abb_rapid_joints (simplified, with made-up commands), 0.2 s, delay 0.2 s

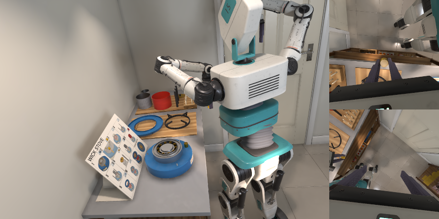R joints -21 137 45 81 -48 108 -155, 407 -337 462, 0 0 -100, 0 -100 0, 128. L joints 111 19 -112 113 104 -69 164, 363 40 143, 0 0 -100, -97 24 0, 29. Torso joints 397. Base. Camera -779 671 829, 86 -24 -45, -35 -92 -18
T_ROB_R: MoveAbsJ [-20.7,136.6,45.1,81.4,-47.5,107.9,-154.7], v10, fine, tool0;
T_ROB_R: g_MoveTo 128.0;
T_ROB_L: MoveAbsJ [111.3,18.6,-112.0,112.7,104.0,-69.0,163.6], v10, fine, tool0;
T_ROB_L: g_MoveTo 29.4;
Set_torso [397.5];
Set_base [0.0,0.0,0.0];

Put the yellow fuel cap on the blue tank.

T_ROB_R: MoveAbsJ [-20.5,136.4,45.1,81.6,-47.6,107.8,-154.6], v400, fine, tool0;
T_ROB_L: MoveAbsJ [111.4,18.6,-112.0,112.8,103.9,-69.0,163.7], v300, fine, tool0;
T_ROB_L: g_MoveTo 18.0;
Set_base [0.0,0.0,14.8];
